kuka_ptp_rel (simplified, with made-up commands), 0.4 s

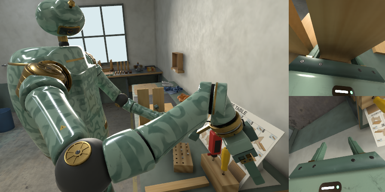R joints 59 56 -49 93 81 -97 72, 568 -406 1126, 48 -13 -87, 26 97 0, 70. L joints 33 12 -49 63 31 -139 -9, 458 323 895, 8 87 -49, 100 -8 1, 76. Torso joints 463. Base. Camera 293 -711 1443, 6 94 -32, 99 -9 -7

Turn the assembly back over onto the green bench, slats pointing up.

R: PTP_REL {A1 0.01, A2 -0.04, A3 0.00, A4 -0.07, A5 -0.01, A6 0.01, A7 -0.04}
L: PTP_REL {A1 0.92, A2 -0.73, A3 -2.11, A4 -3.91, A5 -0.81, A6 3.81, A7 -0.15}
L: GRIP(65.5)
